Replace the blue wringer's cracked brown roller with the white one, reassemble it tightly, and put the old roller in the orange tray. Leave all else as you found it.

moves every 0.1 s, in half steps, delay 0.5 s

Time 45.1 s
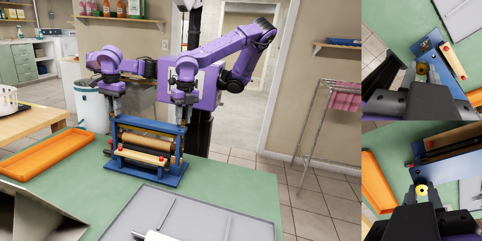C524 R442589458500600500591500459027e403550530 L513588444500600500409500458027e583504480

R500498498500388500500
R500496500500422500500
R500492500
hold
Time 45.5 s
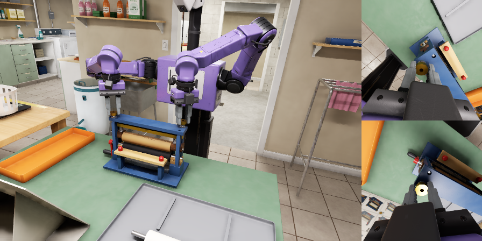C524 R442589458500600500590500544027e403557529 L513588444500600500409500458027e583504480

hold
hold
R502482514500516500500 L507482509500512500500
R501468533500536500500 L513468522500528500500
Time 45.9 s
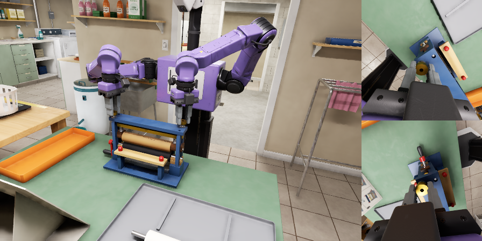C524 R442588458501600500547499588027e404563527 L513588444500600500409500458027e583504480

R502474567500566500500 L527478549500550500500e556502507
R506498594500592500500e458470575 L540506571500570500500e569514496
R504530604500612500500e456486586 L545546576500594500500e572534481
R504552596502622500500e463496585 L542574569500610498500e562548467
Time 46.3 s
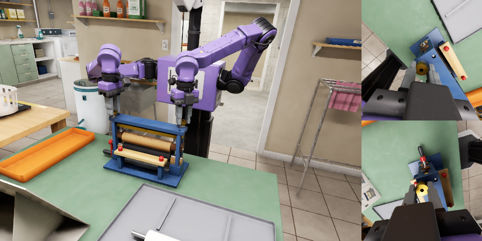C524 R442588458500600500546499589027e404563527 L513588444500600500409500458027e583504480

R502570579502626498500e472502577 L534594556502620498500e546562452
R502576565502628498500e478506567 L526600544502622498500e533568444
R502580555500628498500e483510558 L521604536502622500500e521574443
R502582551500626500500e488514551 L518608531500622500500e511578443
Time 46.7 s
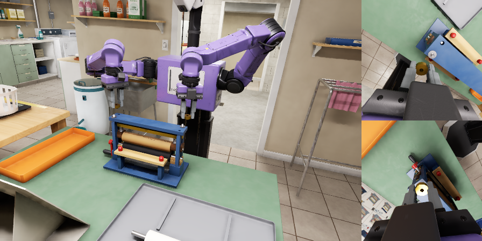C524 R443585471500600499580501560027e399557535 L518586453499600499400499492027e592505481

R502586543500626500500e492518541 L514612524500622500500e502580446
R500592536500626500500e493520533 L511616520500620500500e496582449
R500598528500628498500e496522528 L508618513500608502500e487580455
R500604524500626500500e497526520 L505614509500594502500e482576461
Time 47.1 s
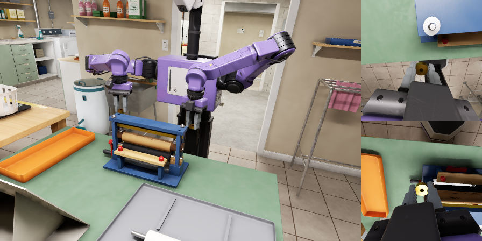C524 R443597485500600500599500483027e393557550 L524603463500600500422500563027e601515473

R501610520500620500500e498530510 L503598505500568502500e478562470
R502612514500608500500e502532502 L502576502500542500500e483548477
R501598508500580500500 L502552500498520500500
R501578504498552500500 L500534500
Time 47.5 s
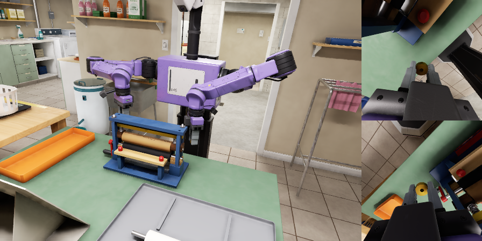C524 R444614493500600500555500417027e392560558 L527624468501600501489500599027e602530463

R502552502498524500500 L500520500
R502534502 L500510500
R500518500 L502504500
R498510500500500500500
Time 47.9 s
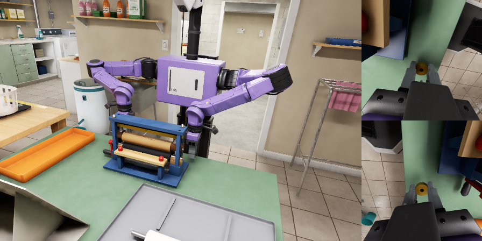C524 R444635496500600501484500401027e391565560 L527642469500600501530499596027e598542457

R500504500
R500502500
hold
hold
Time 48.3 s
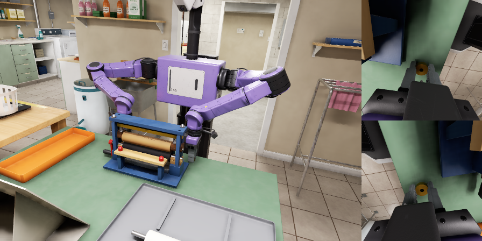C524 R444644497500600500468500405027e392569559 L527645469500600500531500595027e596545455

R500500500500500500516 L500502500500500500516
hold
hold
hold
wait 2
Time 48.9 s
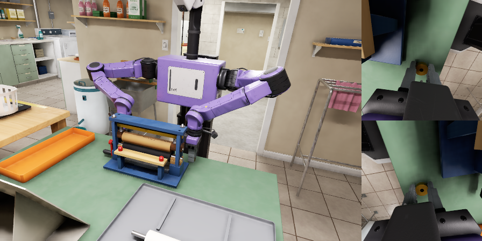C524 R444645497500600500468500405027e392569559 L527645469500600500531500595027e597545455

R500476500 L500472500
R500448500 L500442500
R500414498 L500408498e533456525
R500394498500500500491 L500390498500500500491e538452530
R501384494 L497378495e535448534
R500382488 L495374493e529446537
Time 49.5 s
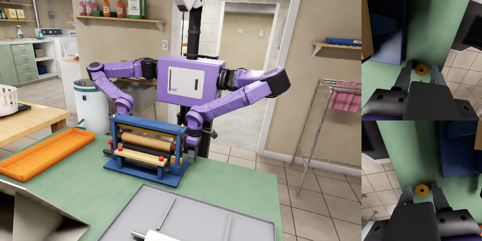C524 R444645497500600500468500405043e392569559 L527646469500600500531500595043e596545455

R500382484 L492374489e523450536
R499382478 L489376482e515454533
R499384469 L486376476e506456529
R498386461 L482380469e496458526
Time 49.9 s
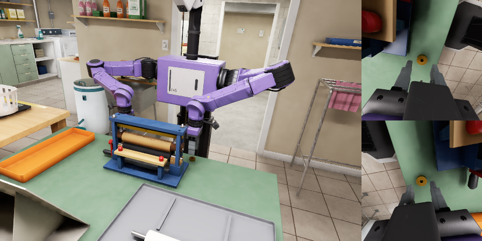C524 R444632496500600500468500405034e391564561 L527631469500600500531500595038e602538459

R500392449 L474384458e485460520
R500398437 L466394446e470464512
R498412423 L456414429e454472499
R496426408 L452438418e443482487
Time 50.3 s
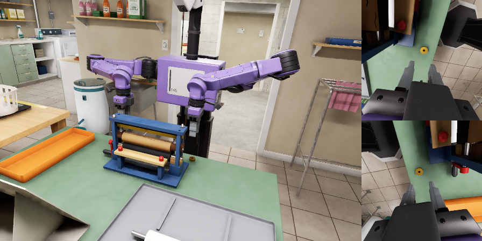C524 R444610494500600499468499405034e391557560 L526608467500600499531501595034e607528466

R496450396e539474419 L455470422
R498470392e541486419 L463494438
R500492409e537498431 L477506462
R500502433e528504450
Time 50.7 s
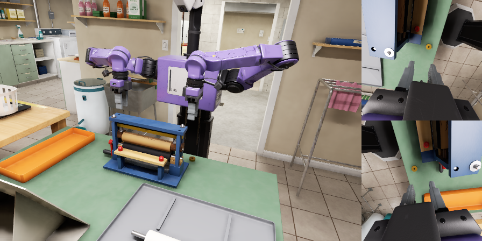C524 R444592487500600500468500405034e394547552 L523589461500600500531500595034e605521470

R500506464
R498504486498500502500 L500498502
R498502498
hold
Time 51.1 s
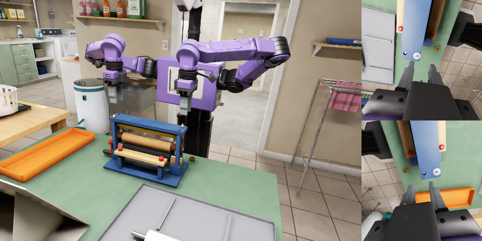C524 R443579467501600501468501405034e401542538 L514579446500600501531499595034e595519467

hold
R500520498 L500520500
R500538498 L500538502
R500552500 L500552502
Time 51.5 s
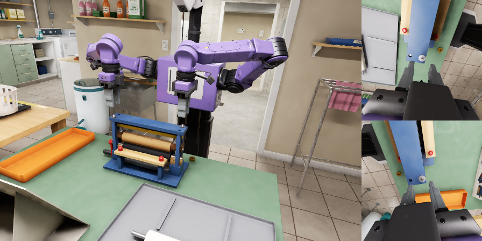C524 R443579458500600500468501405034e405542531 L513579444500600500531500595034e593520466

R500550500 L500552500
R500542500 L500544500
R500532500 L502532500
R500520500e496518499 L500518500
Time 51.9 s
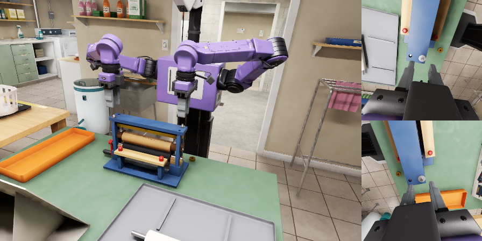C524 R442580458500600500468500405034e405542531 L513580444500600500531500595034e593520466

R500512500 L500512500
hold
R500502500 L500502500
hold
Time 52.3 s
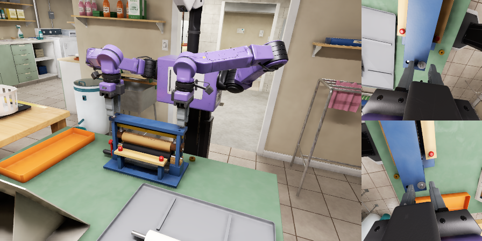C524 R442589458500600500468500405034e403546531 L513589444500600500531500595034e593523464

R500500500500500500481 L500500500502500500481
R500500500
hold
hold
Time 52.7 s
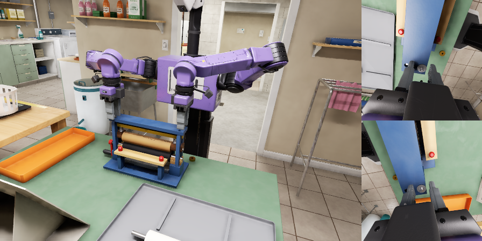C524 R442592458500600500468500405034e403549531 L513592444500600500531500595034e593524464

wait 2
R500482500 L500482500
R500464502 L502464502
R503448507 L503446509e506482513
R505448517 L505446521e510482516
R515462545 L509468548e518484517
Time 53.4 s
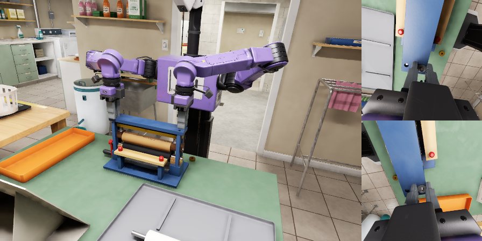C524 R442592458500600500468500405020e403549531 L513592444500600501531499595020e593524463

R525484575 L513502575e522488515
R532516594 L517544590e523498508
R534546598 L515574587e516510498
R531572590 L513600575e506522487
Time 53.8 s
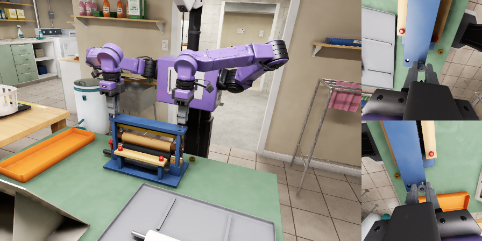C524 R443587458500600500468500405020e403546531 L513587445500600501531499595020e594522465

R526588579502500498500 L511614560e493528479
R522600566 L509620546e484532471
R521606558 L506622537e477538468
R517610547 L506624529e469544465
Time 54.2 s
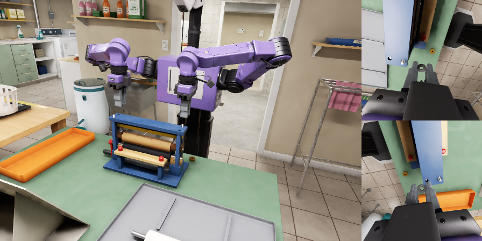C524 R447584472499600499468499405020e400543538 L515587458500600500531500595020e597520468

R514614539 L505626521e463550466
R510616528 L502624512e459554465
R509618522 L501618508e460556470
R506614513 L501596504e469550475
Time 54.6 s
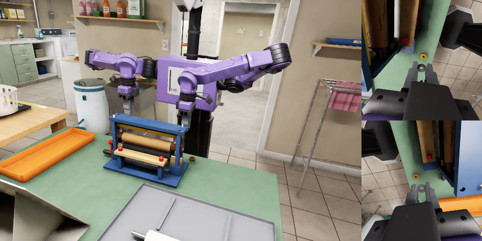C524 R452601486500600500468500405020e395550546 L517608469500600501531499595020e597524464

R505606509 L502572500
R501586504 L500548498
R500566502e502532500 L500532498
R500544500e502526500 L500520500
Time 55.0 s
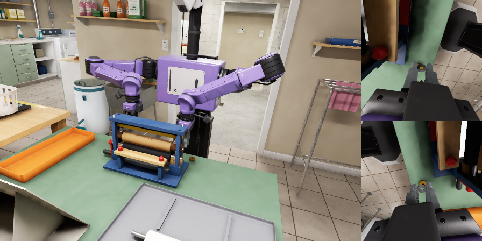C524 R455622493500600500468500405020e393559549 L518632473500600501531499595020e590533458

R500530500 L500512498
R500518500
R500512500 L500502500
hold
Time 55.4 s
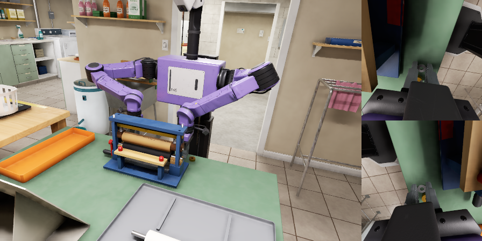C524 R455641494500600500468500405020e394568548 L518645473500600501531499595020e584541454

hold
hold
R500500500500500500514 L500500500500502500514
hold
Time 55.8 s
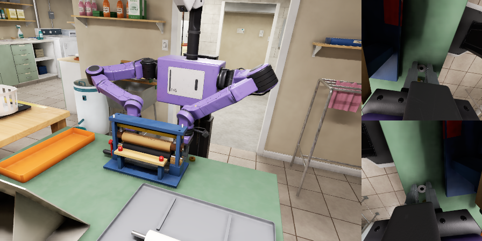C524 R455646494500600500468500405020e394572548 L518647473500600501531499595020e583542454

hold
hold
hold
hold
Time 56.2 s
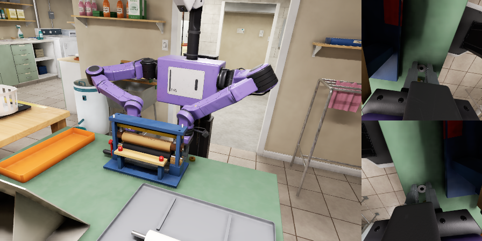C524 R455647494500600500468500405020e394572548 L518647473500600501531499595020e583542454

R500474500 L500472500
R498444500 L500442500
R493410495 L498408500e533450521
R485394492500500500512 L500390502500500500540e538446526
R476386486e493456517 L496378499500500500540e540444532
R467386481e495456517 L496374497500500500526e537442536
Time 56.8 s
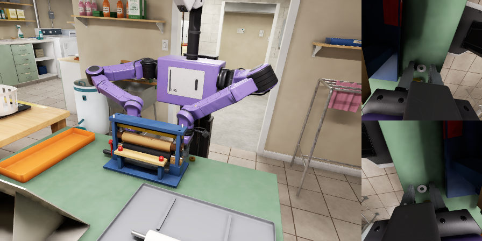C524 R455647494500600500468500405034e394572548 L518647473500600501532499595034e583542454

R459388476e498458516 L493374495e531448537
R454388471e500456512 L491374495e525450536
R452388470e501458506 L487374494e515454535
R452390468e504460503 L483374491e507456533
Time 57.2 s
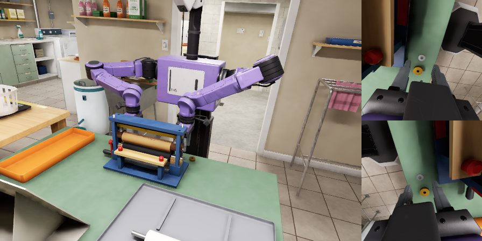C524 R454630493500600499468499405046e393565550 L518630473499600500532500595064e589535457

R450392468e506460499 L478376486e497458532
R448394468e507460495 L472378484e485460530
R447396466e509460491 L463382480e472462526
R448402468e512462488 L451386474e456464522
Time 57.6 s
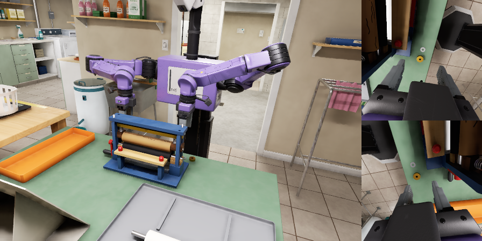C524 R446609489500600499468499405046e392557553 L517606472499600500532500595075e595524464

R456420473 L436402466e435468512
R467440479 L420422455e416478505
R480468487 L405462447e400494493
R491488495 L398500442e391512485
